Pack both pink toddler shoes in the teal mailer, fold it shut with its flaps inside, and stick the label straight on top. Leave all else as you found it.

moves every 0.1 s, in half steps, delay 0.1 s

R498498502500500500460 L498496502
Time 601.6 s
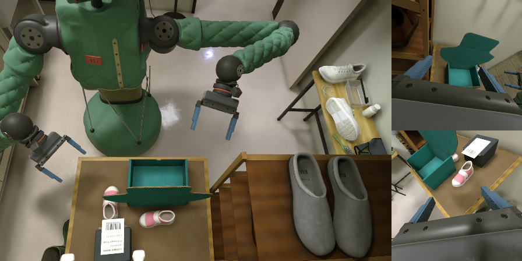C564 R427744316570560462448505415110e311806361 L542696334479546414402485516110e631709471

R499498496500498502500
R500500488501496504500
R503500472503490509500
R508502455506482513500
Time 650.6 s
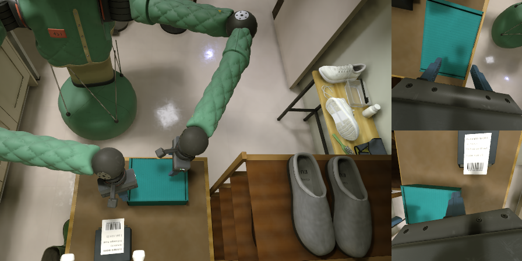C564 R474737289512595470408499462000e343686332 L516736317472596496495503600066e568679442

R463446494466470531500 L532464455497500508460e484510461
R465448494466470531534 L519476473497500504472e487510467
R465446494466470531500 L508488487
R465450494466470533500 L501494496
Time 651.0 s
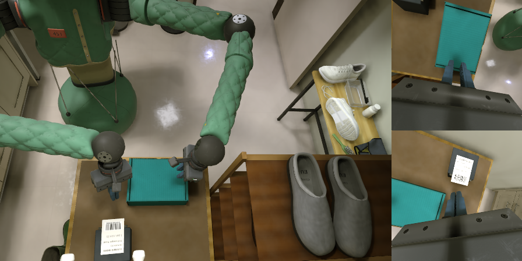C564 R467727287500586449422469447023e341673336 L521731310468595495495504600016e566679438

R469466493466470533500
R475488494466468533500
R485524493468470531500e513486506
R491552494466470531500
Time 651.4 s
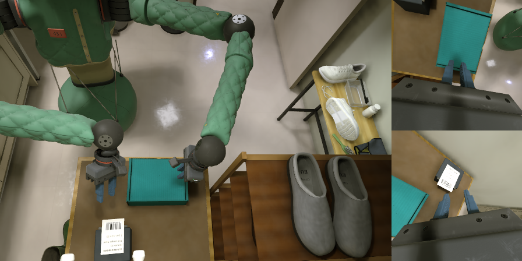C564 R462725285496570429446439443034e340664339 L521731310468595495495504600016e566679438

R499570496468470531500
R501574496468470531500
R500576498466470531500
R500576498466472531500e543520497
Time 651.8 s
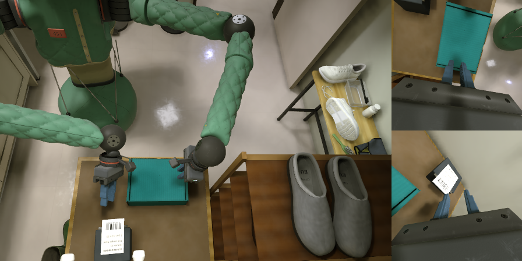C564 R462741284499550414474416452034e344666339 L521731310468595495495504600016e566679438

R500574500468472531500
R502566500473474528500
R500550500480480521500
R500530500486488512500 L498496502
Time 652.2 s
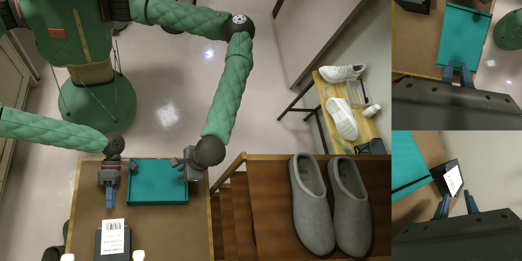C564 R463755284507533406500406467034e351668339 L521731310468595495495504600016e566679438

R498510502493494505500
hold
hold
hold
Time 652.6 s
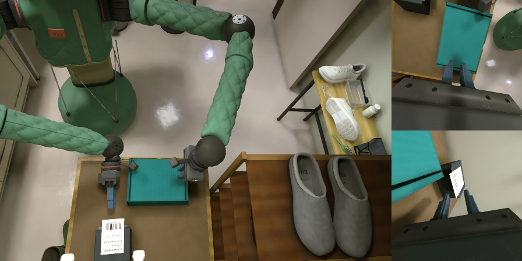C564 R463757284509530405503405470034e352669339 L521731310469595495495504600016e566679438

hold
hold
hold
R500498500
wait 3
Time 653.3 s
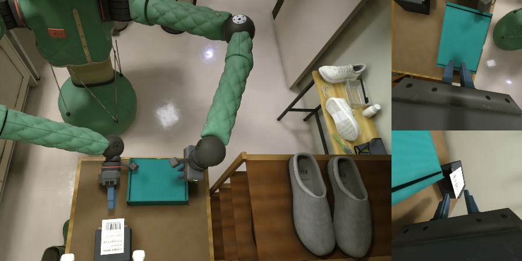C564 R463757283509530405503405470034e352669339 L521731310468595495495504600016e566679438

R499498492
R503502482
R505508470
R506512463e521528494
R505510460
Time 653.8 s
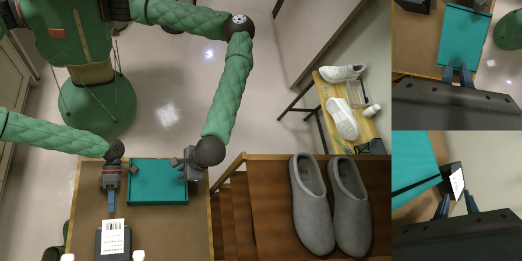C564 R464758279509530405503405470034e354672338 L521731310468595495495504600016e566679438

R504508466
R500506476
R499504482
R497500491
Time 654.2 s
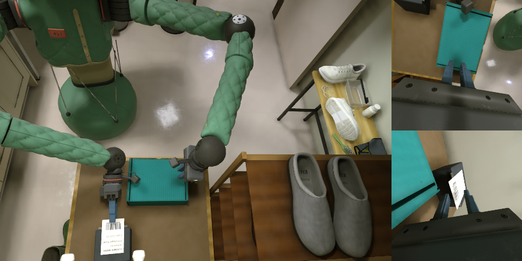C564 R465761272509530405503405470034e355674337 L521731310468595495495504600016e566679438

hold
hold
R498496502500500500466
R498496500
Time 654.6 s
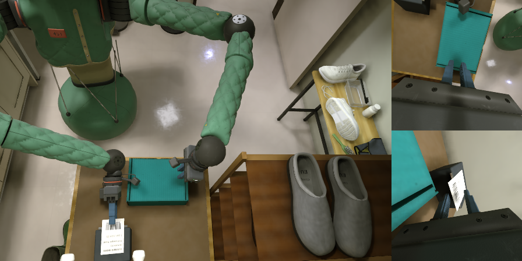C564 R465761271509530405503405470031e354674337 L521731310468595495495504600016e566679438

hold
hold
hold
hold
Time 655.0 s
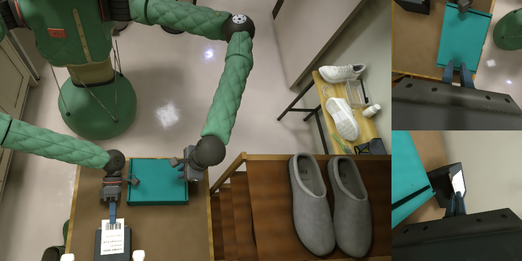C564 R465760271509530405503404471000e355674337 L521731310468595495495504600016e566679438

hold
hold
R498496502
R498486500
R499464496
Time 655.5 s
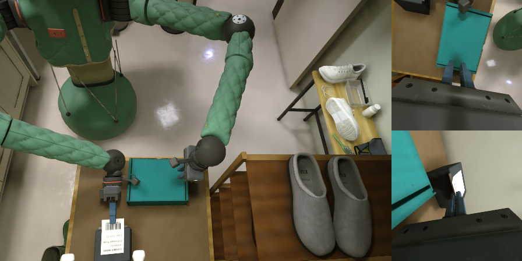C564 R465760271509530405503405470000e354674337 L521731310468595495495504600016e566679438

R499442494
R505428497e504472511
R513424506502500500500
R529434529504502501500
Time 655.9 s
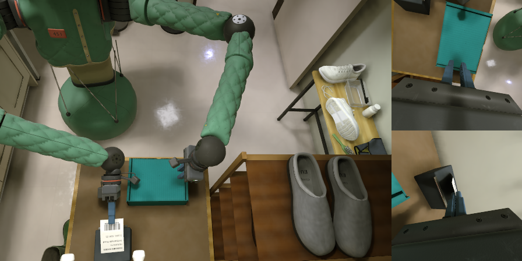C564 R467747270509531405503405469000e353666340 L521731310469595495495504600016e566679438

R542456552506502499500
R556476575508502499500
R562488586510504502500e568500516
R567492593510504502500e578504518
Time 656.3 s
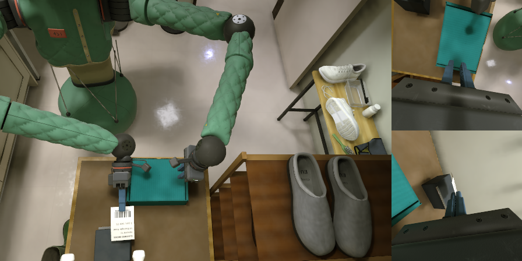C564 R478741284507536407503407464000e361662343 L521731310468595495495504600016e566679438

R565490591510502500500e574508517
R564492588510502500500
R564492588510502500500
R561492584508502501500
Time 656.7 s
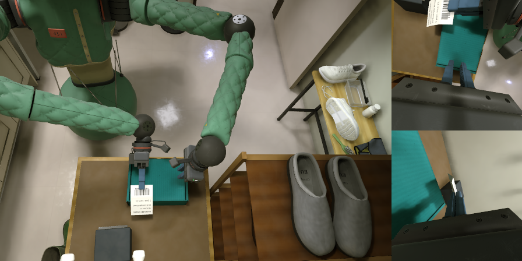C564 R492740302505543410503410457000e374661347 L521731310468595495496504600016e566679438

R556492577508502501500
R537494555506502499500
R520496534504502499500
R507496516
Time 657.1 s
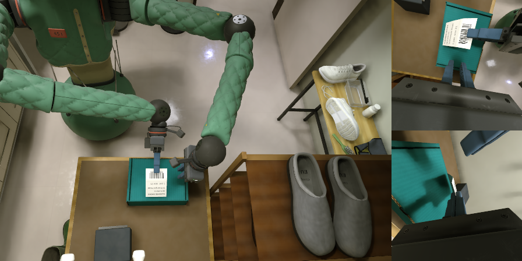C564 R501739314504547412502412453000e383662351 L521731310468595495496504600016e566679437

hold
hold
hold
hold
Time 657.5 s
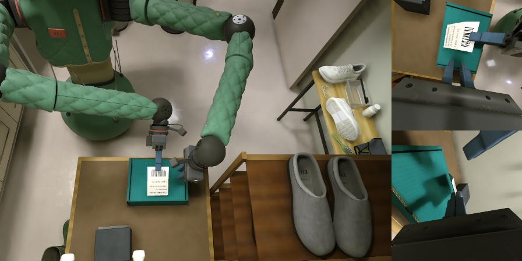C564 R502739315504547412502412453000e384662351 L521731310469595495495504600016e566679438

R499506506 L488504498
R498518510 L475512494
R497536518500502500500 L457526489
R496548522e531534499 L446534485
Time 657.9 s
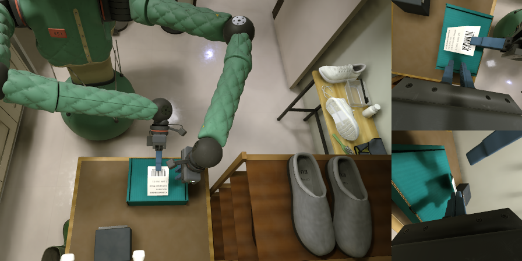C564 R502744317503547412502412453000e385664351 L516734309468595495496504600016e565680435

R498548524 L442540484500502500500
R497538520 L442540484e479516456
R497528516 L442540484e479514458
R496516510 L448540485e481518460
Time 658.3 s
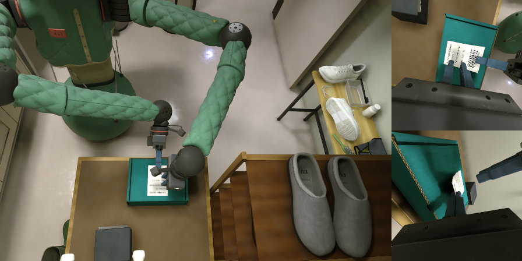C564 R502753320503547412502412453000e389668351 L505743305468595495496504600016e561681428

L463548492e488530465
R497498504 L480552497e492530474
R499496504 L494548501
L498540502
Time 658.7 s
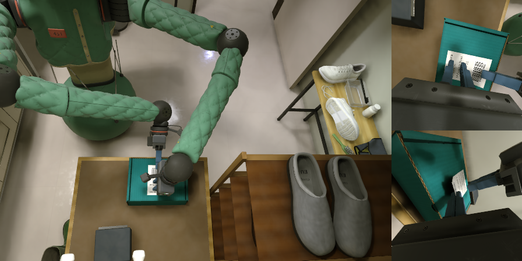C564 R502754321503547412502412453000e389669351 L500754304468595495496504600016e560685425

L500526502
R498496502 L498514502
hold
hold
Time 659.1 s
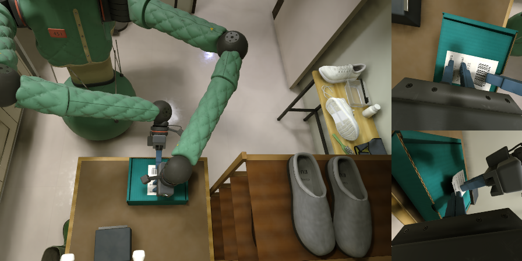C564 R502754321503547412502412453000e389669351 L500758304468595495496504600016e560687424

hold
hold
hold
R498496502500500500513
hold
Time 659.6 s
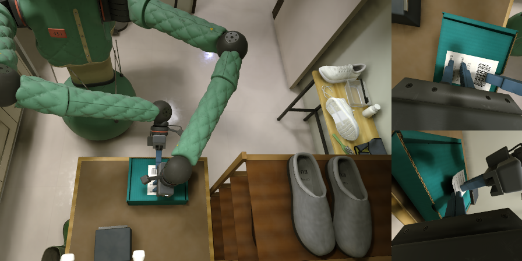C564 R502754321503547412502412453000e389669351 L500758304468595495496504600016e560687424

hold
hold
hold
hold
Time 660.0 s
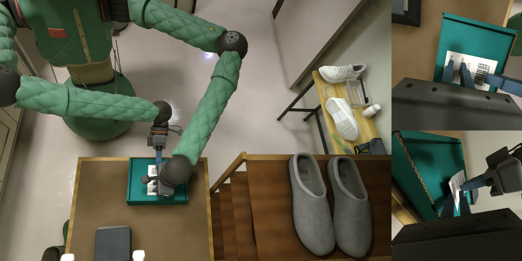C564 R502754321503547412502412453013e389669351 L500758304468595495496504600016e560687424

R497494506
R497492516
R497486530
R496482546
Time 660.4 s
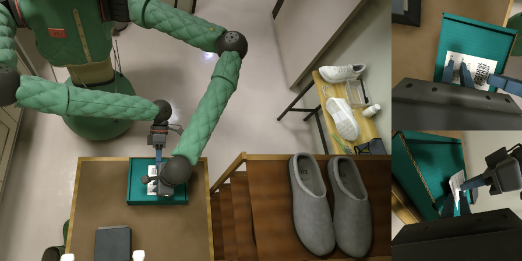C564 R502753323503547412502412453013e390668351 L500758304468595495496504600016e560687424

R496470556 L498500502
R495456562 L497490504
R495440562 L497482518500500502484
R495430564 L497480540
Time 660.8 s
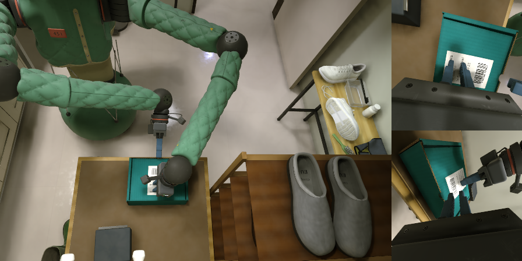C564 R501747335503547412502412453013e390662354 L500757304468595495496504600016e561687426

R496432560 L498488548
R496446546 L495500540e513508518
R496470526500502500500 L496512522500500502500e505510505
R496486510 L497516508
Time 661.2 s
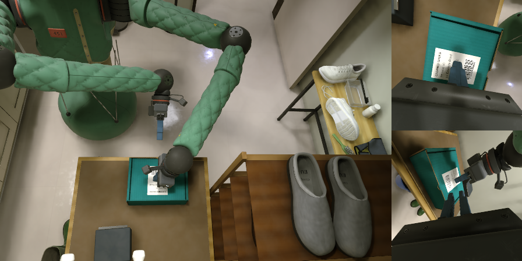C564 R501735346503547412502412453013e390656357 L500756312467594495496504600000e565687432

L498512502
L498504502
L498502502500500500540
L498504502500500500540
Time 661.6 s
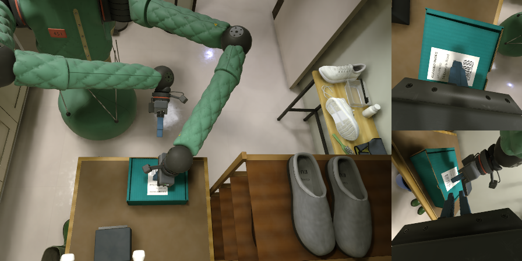C564 R501734346503547412502412453013e390655358 L500758312466594495496504600000e565687432

L498504502500500500540
L497504504500500498540
L497504504500500498540
L497504504500500500540
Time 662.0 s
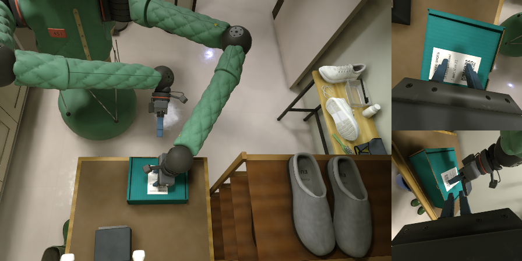C564 R501734346503547412502412453013e390656358 L500758312467594494496505600060e565687432

R498496502 L497504504500500500522
hold
hold
hold
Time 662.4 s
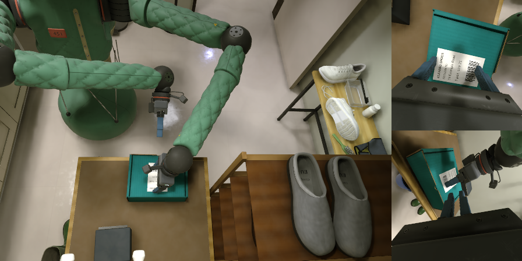C564 R501734346503547412502412453013e390656358 L500758312467594495496504600091e565687431

L497506504
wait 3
R497494504500500500540 L497498504
R496490510500500500540 L497486506
R497482516500500500540 L500462512
R496476522500500500536 L506436521
R496472526 L514418537e511480530
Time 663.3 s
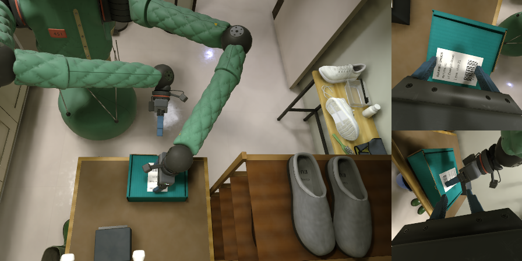C564 R501732348503547412502412453053e390654359 L500754314467594495496504600092e566685435

R496474524 L520414548e514478539
R497480518 L521416552e515480543
R498488510 L520424550
L514442537
